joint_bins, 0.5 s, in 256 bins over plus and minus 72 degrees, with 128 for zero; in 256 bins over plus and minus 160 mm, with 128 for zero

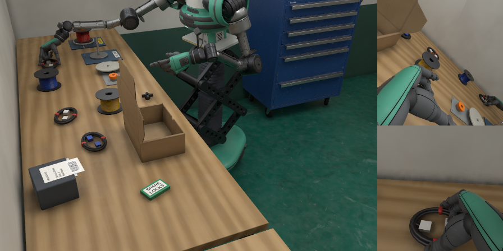R joints 57 27 1 40 43 -50 12, 723 -430 17, 29 48 -83, 86 -51 0, 59, tips 14 -5 125, 16 94 127, 6 44 68, -10 40 61, -21 40 55. L joints -7 16 24 132 73 -62 46, 445 202 162, 25 -94 -23, -95 -28 13, 67, tips 15 10 124, 16 -100 125, 6 -44 74, -10 -40 66, -21 -39 60. Torso joints 220. Base. Camera 1295 1485 768, -53 -67 -52, -79 62 0

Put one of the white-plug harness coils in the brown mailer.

112 131 128 176 120 105 155 118 129 128 128 128 129 128 128 128 125 128 128 127 128 128 126 153 152 117 110 119 117 125 179 128 130 127 128 127 127 128 128 128 128 128 128 128 128 128 128 128 128 128
